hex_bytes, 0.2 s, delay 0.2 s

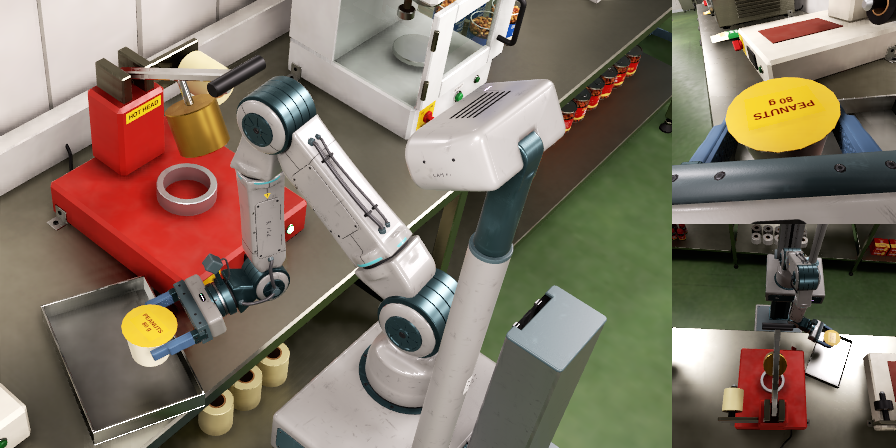R -178 1374 1092, -86 24 -46, -47 1 88, 83. Camera 1500, 7 70 71, 99 -10 0

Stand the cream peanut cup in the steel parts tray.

7F780080180080080044E
